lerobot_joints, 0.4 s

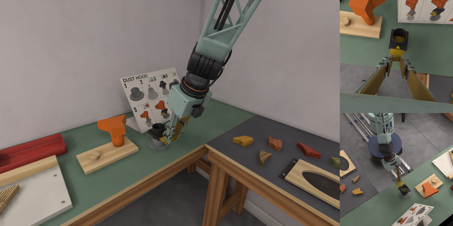R joints 28 37 102 28 23 -52, 841 -356 99, 39 0 -92, 0 -100 0, 27. Torso joints 38. Camera 396 31 487, 69 -58 -44, -64 -77 1
{"j1.pos": 27.7, "j2.pos": 37.0, "j3.pos": 102.3, "j4.pos": 28.4, "j5.pos": 22.8, "j6.pos": -52.3, "grip.pos": 15, "t1.pos": 38.0}

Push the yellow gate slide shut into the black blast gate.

{"j1.pos": 27.2, "j2.pos": 37.8, "j3.pos": 100.7, "j4.pos": 28.0, "j5.pos": 23.0, "j6.pos": -51.4, "grip.pos": 0, "t1.pos": 38.0}
